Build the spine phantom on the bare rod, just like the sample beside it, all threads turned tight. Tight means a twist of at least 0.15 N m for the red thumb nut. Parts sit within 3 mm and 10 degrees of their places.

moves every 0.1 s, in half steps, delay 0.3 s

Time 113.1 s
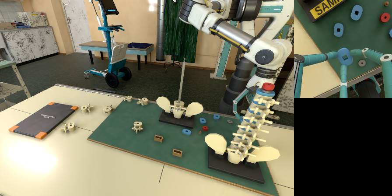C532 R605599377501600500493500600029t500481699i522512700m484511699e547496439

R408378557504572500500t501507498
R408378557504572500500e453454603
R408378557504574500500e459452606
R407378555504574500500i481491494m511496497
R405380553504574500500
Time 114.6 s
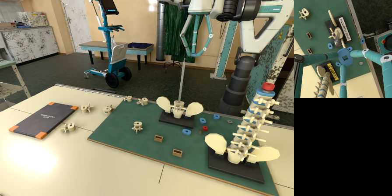C532 R546538404503600502596497528029t500481699i521513700m483511699e527478489

hold
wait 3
R506496501
hold
hold
hold
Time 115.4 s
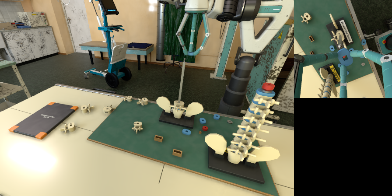C532 R545538404502600502596498527029t500481698i521513700m483511699e527478488

hold
R485502504500502498500e499500508
R471508507500504498500
R467516508
R477520507500502498500
R489524505
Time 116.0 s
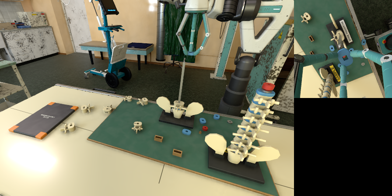C532 R543538404502600503596497526029t500481698i521513700m483511699e527477489

R498526502
R502528500
R504530500
R504530500
R504528502
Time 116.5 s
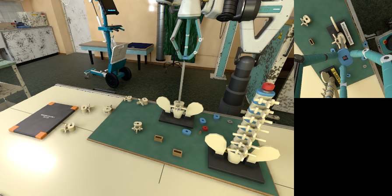C532 R540543405504600503597496525029t500481698i521513700m483511699e526480490

R504520502
hold
hold
hold
hold
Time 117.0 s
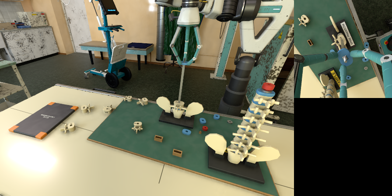C532 R540549405504600503597496525029t500481698i521513700m483511699e526481491

R503520504490500503500t501504499i484491494m510499497
R503546508477500507500i485492495m508499498
R504572513465500510500t501503500i487493496m507499499
R506584515458500511500
R506590513456500513500i488493496m507499498
R506592513456500513500t500503499i489494496m507499498
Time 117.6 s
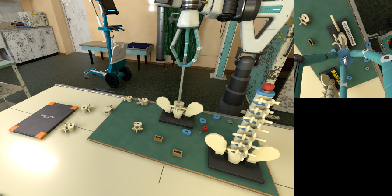C532 R540553405501600496597500525030t500481699i521513700m483511699e525485497

R507598511463500510500i490494497m506499498
R505606509471500507500
R503614504483500504500
R504618502
R504604500t500503499e496510487
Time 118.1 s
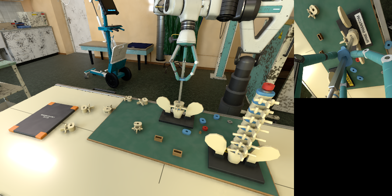C532 R540571405494595468596514523031t500480699i520513699m482511699e524496515

R503586504t500503499m505496498e496502483
R504562502t500503500i498498500m501496500e500504486
R502546500t500503500m500497501e497502490
R502528500t500499500i503501501m497500501
Rt500492501i508504502m492504502
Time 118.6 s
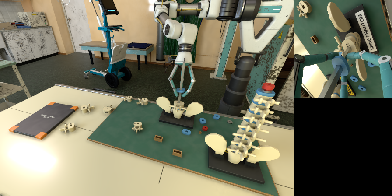C532 R540593405493593464596517523019t500483698i512508697m488509697e524498513

R504502500t500487501i511506502m488507501
Ri510505501
hold
Ri505503501
Ri505503501
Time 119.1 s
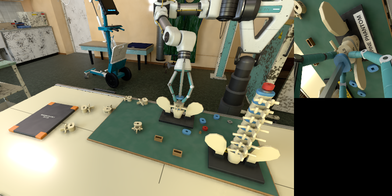C532 R540598405492593463596517522036t500474699i520511699m478512699e524498512

hold
Ri506504502
R503500504
Ri506504502
R505500507
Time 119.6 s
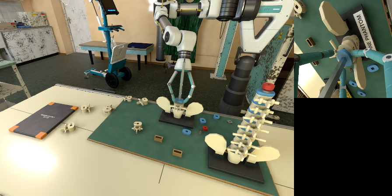C532 R540597405492593463596517522043t500471699i523513699m475514699e524498512

Ri507504502
Ri500501500
Ri497498499
Ri496498499
hold
Ri499499500
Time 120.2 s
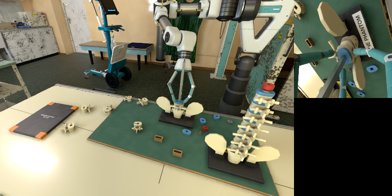C532 R540598406492593464596517522047t500471699i528517700m475514699e524498512

R503486506500498500500
R506468517504494502500
R508454537516480504500t500495500i504502500m496502500
R509454560532460506500
R507464571544444505500i503502500
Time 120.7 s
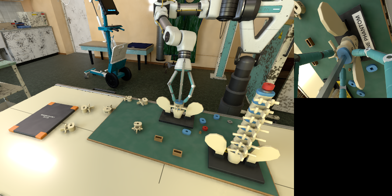C532 R540596407493593464596517523045t500471699i525515700m475514699e524498514

R501480571552432502500
R497490560548436500500
R490498549541444497500
R491500537529462497500
R493500523516478498500
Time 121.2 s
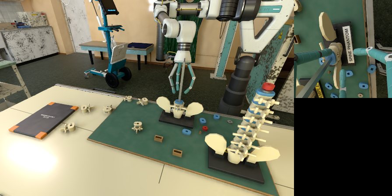C532 R541591420498599488581508559054t500466699i529517700m471516699e524497513

hold
hold
hold
hold
B500499500
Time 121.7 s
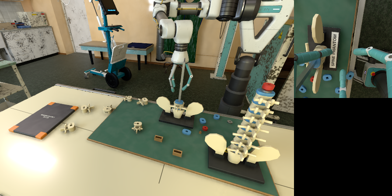C532 R540591426501600501569499572054t500466699i529517700m471516699e524497510

B501494500
B503486500
B505478500
B506470500
B507463499
B508456499
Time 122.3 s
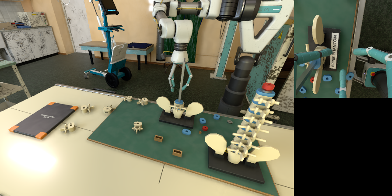C532 R537591426500600501569499572054t500466699i529517700m471516699e519497511

B509451499
B510446500
B511442500
B512438499
B513435499
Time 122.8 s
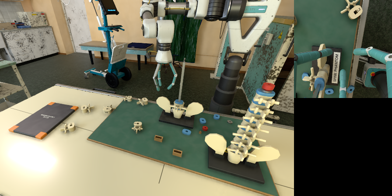C532 R512591431501600501570499572054t500466699i529517700m471516699e496497515

B513433499
B513432499
B513431499
B513432499
B513433500
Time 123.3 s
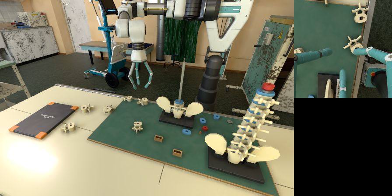C532 R481591436501600501570499572054t500466699i529517700m471516699e463497521

B513436500
R506496501 B512439499
B511443499
B510448499
B509454500
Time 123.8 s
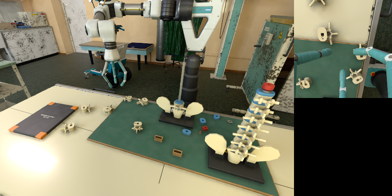C532 R447591441501600501570499572054t500466699i529517700m471516699e429497526

B507460500
B506466500
B505473499
B504481499
B502489500
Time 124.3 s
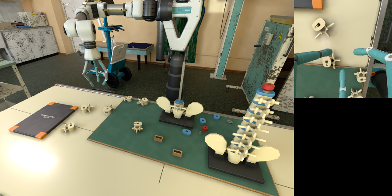C532 R422592446501600501570499571054t500466699i529517700m471516699e406496530

hold
hold
hold
hold
hold
